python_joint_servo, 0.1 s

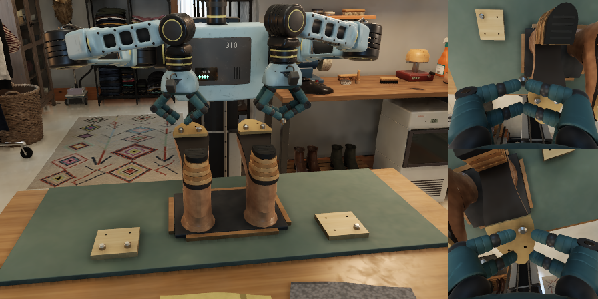R joints 98 42 -83 111 -80 100 -5, 419 -128 1089, 0 0 -100, -25 -97 0, 19, tips 19 -17 109, 19 18 109, -19 16 109, -19 -17 109. L joints 99 31 -82 94 -82 102 -26, 475 98 1108, 2 0 -100, 0 -100 0, 4, tips 19 9 109, 19 -10 110, -19 -6 107, -19 6 107. Torso joints 731. Base. Camera 1311 -145 1383, -92 12 -37, 13 99 0
right.servo_j([1.716, 0.738, -1.445, 1.939, -1.388, 1.739, -0.090])
right.gripper.move(0.019)
right.move_thumb(0.019, -0.017, 0.109)
right.move_index(0.019, 0.018, 0.109)
right.move_middle(-0.019, 0.016, 0.109)
right.move_ring(-0.019, -0.017, 0.109)
left.servo_j([1.728, 0.539, -1.431, 1.640, -1.438, 1.774, -0.446])
left.gripper.move(0.004)
left.move_thumb(0.019, 0.009, 0.109)
left.move_index(0.019, -0.010, 0.110)
left.move_middle(-0.019, -0.006, 0.107)
left.move_ring(-0.019, 0.006, 0.107)
torso.move(0.731)
base.move(0.000, 0.000, 0.000)

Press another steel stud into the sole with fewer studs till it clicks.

right.servo_j([1.707, 0.746, -1.452, 1.757, -1.430, 1.760, -0.318])
right.gripper.move(0.018)
right.move_index(0.019, 0.017, 0.109)
right.move_middle(-0.019, 0.017, 0.109)
left.servo_j([1.741, 0.489, -1.398, 1.818, -1.364, 1.775, -0.207])
left.gripper.move(0.000)
left.move_thumb(0.019, 0.003, 0.105)
left.move_index(0.019, -0.002, 0.103)
left.move_middle(-0.019, -0.001, 0.103)
left.move_ring(-0.019, 0.001, 0.103)
